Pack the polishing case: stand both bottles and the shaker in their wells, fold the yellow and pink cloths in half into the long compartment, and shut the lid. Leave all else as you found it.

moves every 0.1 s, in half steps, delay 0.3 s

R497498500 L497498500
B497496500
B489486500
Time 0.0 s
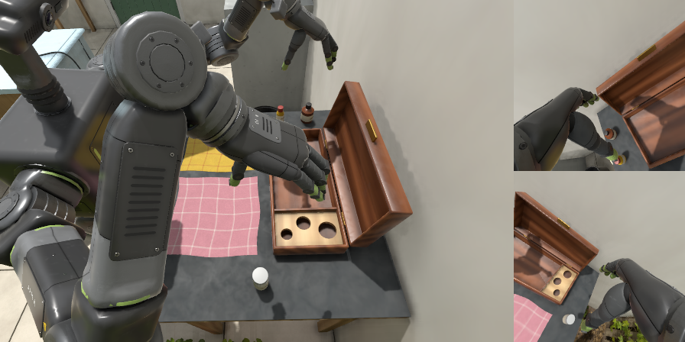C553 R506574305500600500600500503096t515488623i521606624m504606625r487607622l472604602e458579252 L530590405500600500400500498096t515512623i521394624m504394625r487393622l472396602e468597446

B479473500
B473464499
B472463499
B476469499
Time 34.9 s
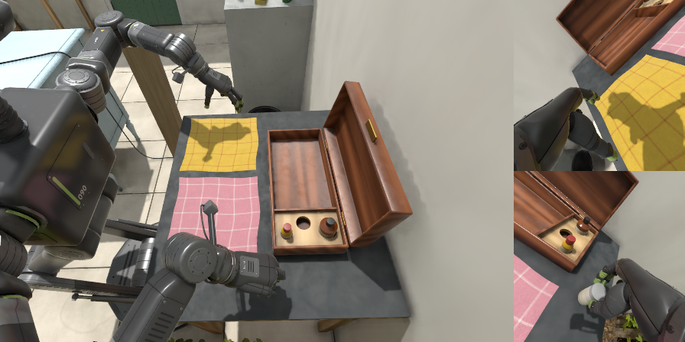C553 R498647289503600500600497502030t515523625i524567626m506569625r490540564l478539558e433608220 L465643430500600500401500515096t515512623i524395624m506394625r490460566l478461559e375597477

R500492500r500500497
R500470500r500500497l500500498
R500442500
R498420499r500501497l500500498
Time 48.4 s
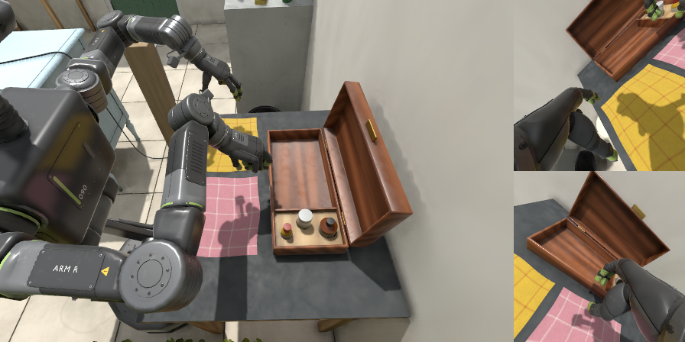C553 R485631361502600499600498505043t515518625i524576626m507576626r490540566l478539560e464593279 L465631430500600500401500515096t515512623i524395624m506394625r490460566l478461559e377597477

R412502575503498503500e481446587 L497502497
R431510559 L498510499
R453516539500498503500 L498516499
R477514517 L500512497
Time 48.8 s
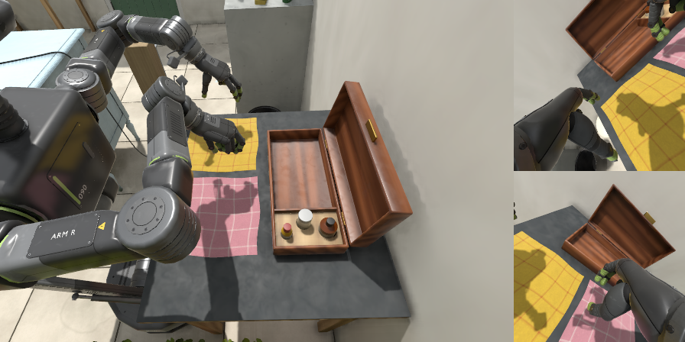C553 R469632375501600500600499506043t515518625i524576626m507576626r490540566l478539560e461582296 L465632430500600500401500515096t515512623i524395624m506394625r490460566l478461559e377597477

hold
L500498497
hold
R498498499
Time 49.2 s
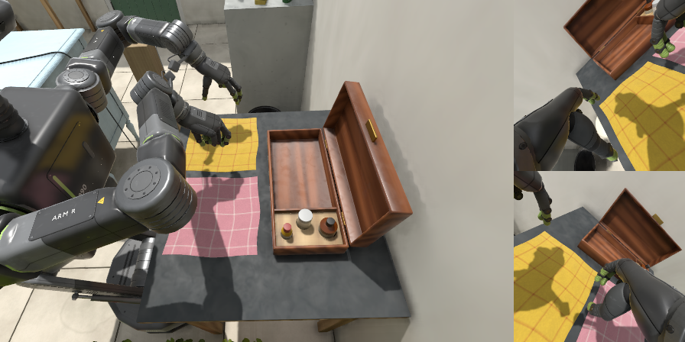C553 R463635380500600499600500507043t515518625i524576626m507576626r490540566l478539560e460582302 L465635430500600500401500515096t515512623i524395624m506394625r490460566l478461559e376597477

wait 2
L500498497i498499500m499508500
Li495499500m498530494
Li493500500m499553474
Li493501500m501552453
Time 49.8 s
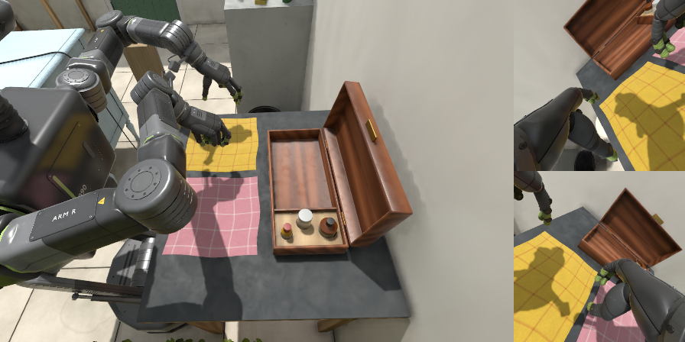C553 R463635380500600500600500507043t515518625i524576626m507576626r490540566l478539560e460582302 L465635430500600500401500515096t515512623i524395624m506394625r490460566l478461559e376597477

Lm501531457
Lm500509477
Lm501501492
Lm500501497
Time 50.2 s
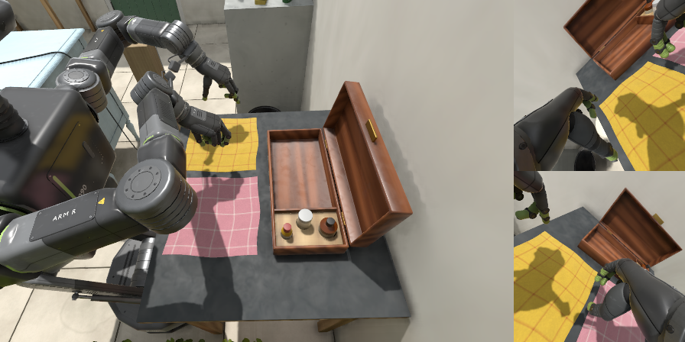C553 R463635380500600500600500507043t515518625i524576626m507576626r490540566l478539560e460582302 L465635430500600500401500515072t515512623i516394624m506455583r490460566l478461559e376597477

hold
Rt500497500i499505501m499494497
Rt500487501i497515501m498479485
Rt500477500i495521500m498472469
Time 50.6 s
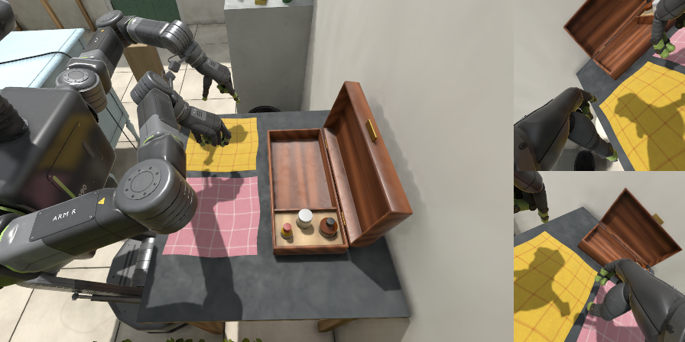C553 R463635380500600500600500507043t515518625i524576626m507576626r490540566l478539560e460582302 L465635430500600500401500515072t515512623i515394624m506456575r490460566l478461559e376597477

Rt500474498i494524497m500475456
Rt500481497i494516497m501487468
Ri498509498m501497481
Ri498502499m501500492
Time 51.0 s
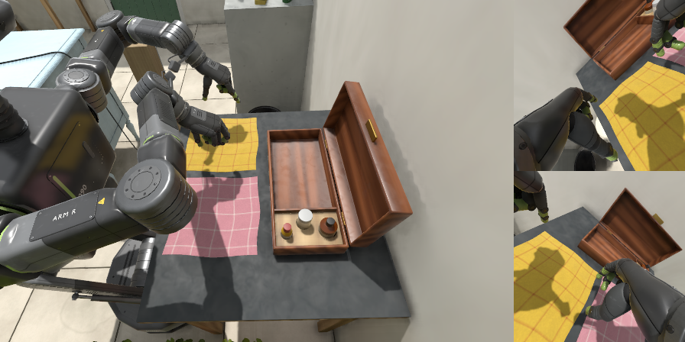C553 R463635380500600500600500507055t515502626i520593627m505551603r490540566l478539560e460582302 L465635430500600500401500515071t515512623i515394624m506457575r490460566l478461559e376597477

Ri499500500
R498502499t500507501i499498500m500500498 L498502499t500497501i500503501
R498518499t500512502i499494501 L498518499t500492502i500508502
R498534499t500513501i500488501 L500534497t500489501i500511501
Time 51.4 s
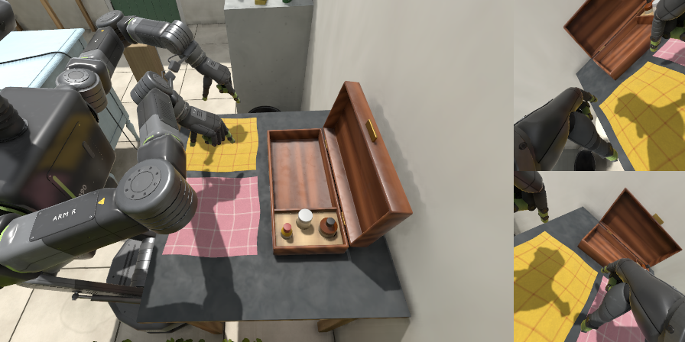C553 R463635380500600500600500507071t515488623i516603625m506544574r490540566l478539560e460582302 L465635430500600500401500515071t515512623i515394624m506457575r490460566l478461559e376597477

R500542497t500506500i500492501 L500542497t500488501i500512501
R500538497t500503500i500495500 L500536497t500492500i500504500
R498522499t500501500 L498520499t500497500i500503500
Rt500511501i500489501m500500499r500500499l501500499 Lt500498500i500504500
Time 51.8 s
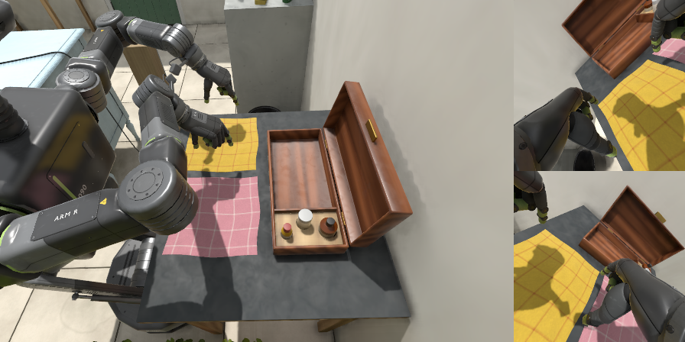C553 R463640380500600499600500507053t515501625i515593626m506544574r490540566l478539560e461585303 L465640430500600500401500515054t515501625i515406625m506457575r490460566l478461559e376596477

Rt500502500i500498500m500500501r501500500l501500500 Lt501487500i501516500m500500497r500500498l501500499
R498498496t500508500i500492500m500500499r500500499l500500499 L498498496t500498500i500503500m500500499r499500500l500500501
Rt501516499i501484499m500500497r500500497l500500498 Lt500487500i500511500m500500498r500500498l500500499
Rt500497499i500503499m501500500r500500501l500500501 Lt499506499i499491499m500500502r500500501l500500501
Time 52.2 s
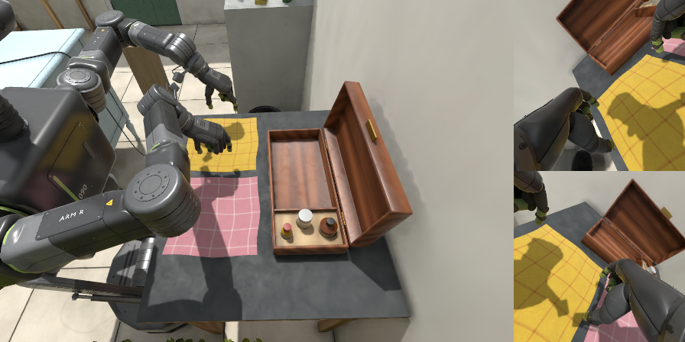C553 R463643380500600500600500507043t515507625i515587626m506544574r490540566l479539559e461586303 L465643430500600500401500515045t515495625i515413626m506457574r490460566l479461559e375596477

Rm500500501r500500501l500500501
hold
Rt500495500 Lt500504500i500497500
Ri500501500
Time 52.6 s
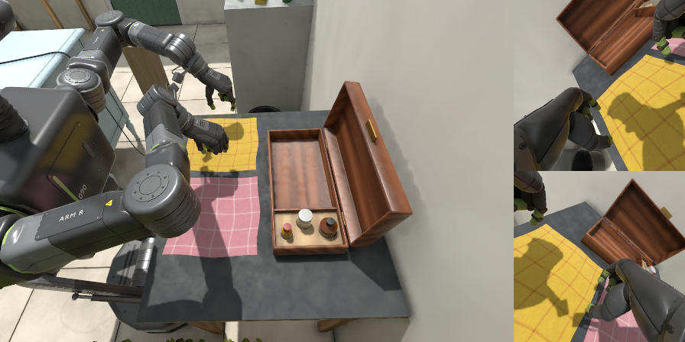C553 R463643380500600500600500507041t515508624i515586625m507543573r490540566l479539559e461586303 L465643430500600500401500515043t515493624i515413625m506457574r490460566l479461559e375596477

R500514500 L498512499500498500500
R500540500501498498500e505544504 L496540499500496500500
R501560498500496500500e507576501 L493560499500496500500e493506499
R500562497500496500500e505584497 L491562498500496500500
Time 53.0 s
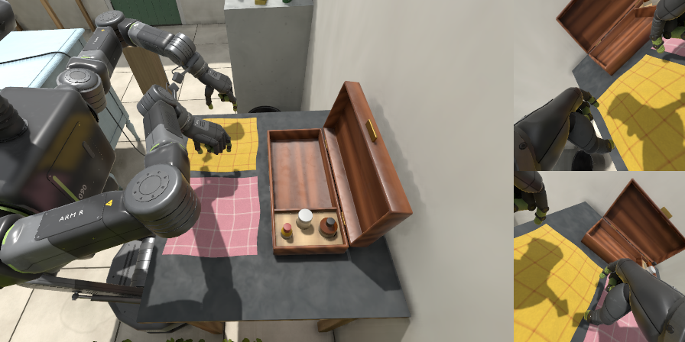C553 R463644380500600500600500507049t515503624i515590625m506544574r490540566l478539560e461587303 L465644430500600500401500514049t515497624i515410625m506457575r490460566l479461560e375596477

R501550498e501564498 L494546498
R500534497501498498500 L494532498
R500522497 L498522499
R498516499e499522502 L498518499
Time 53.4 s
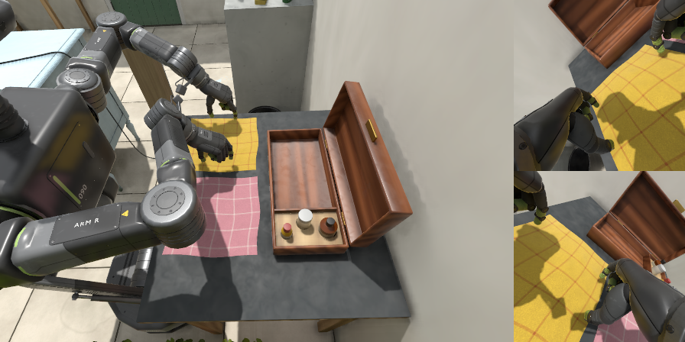C553 R463656380500600500600500509048t515503624i515590625m506544574r490540566l478539560e462601302 L464656430500600500401500512048t515497624i515410625m506456575r490460566l479461560e375597477

R498512499e497524503 L500512497
hold
R500502497
Lt501499500
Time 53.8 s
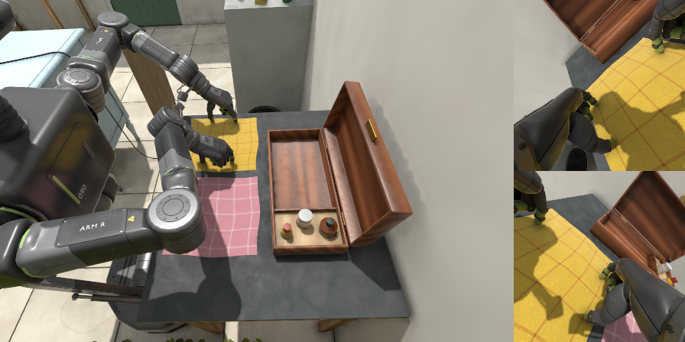C553 R463659381500600500600500510048t515503624i515590625m506544574r490540566l478539560e462605302 L464659430500600500401500512049t514497624i515410625m506457575r490460566l479461560e375597477

hold
Lt503493500i506507500
Lt505477500i506515500
Lt504476501i506508502
Lt503477501i504507502
Rt500499500 Lt503477500i502507502
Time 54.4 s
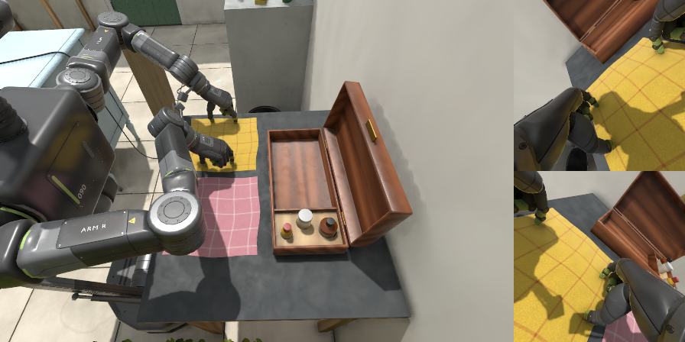C553 R463660381500600500600500510048t515504624i515590625m506544574r490540566l478539560e462605302 L464659430500600500401500512047t515496624i517412625m506457575r490460566l479461560e376597477

Lt503476499i502510501
Lt504477498i501511500
L501508498500500500500i500513499
L501508498i500513499
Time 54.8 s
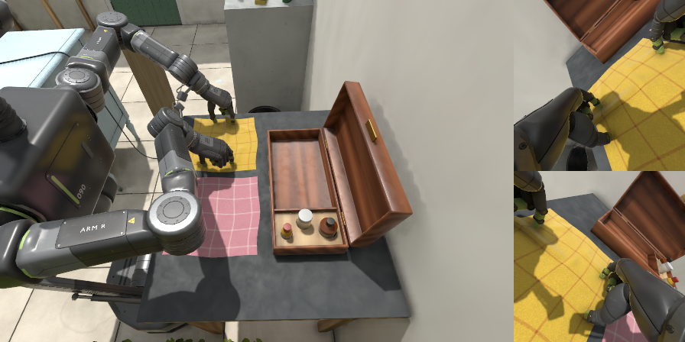C553 R463660381500600500600500510048t515504624i515590625m506544574r490540566l478539560e462605302 L463659430500600500401500511028t517481627i522419628m506457575r490460566l479461560e375597477

Lt501493498i499512499
Rt499499500 Li499512499
Li499513499
Li499513498
